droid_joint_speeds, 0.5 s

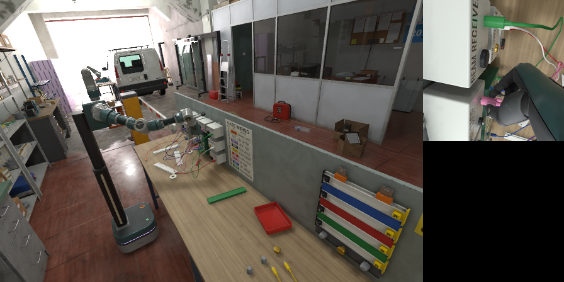R joints 62 46 -18 38 64 -85 96, 679 -484 1167, 59 71 -40, -6 -45 -89, 3, tips 13 36 124, 15 61 126, 7 45 63, -10 43 56, -22 42 51. Torso joints 886. Base. Camera 86 -1814 1763, 40 80 -44, 86 -49 -11

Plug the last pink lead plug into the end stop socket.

[-0.24, 0.07, 0.09, 0.29, 0.13, -0.09, -0.10, 0.90, 0.000, -0.010, 0.000, -0.002, 0.010, 0.001, 0.000, 0.000, 0.002, 0.000, 0.000, 0.000, 0.000, 0.000, 0.000, 0.000, 0.000, 0.000, 0.002]
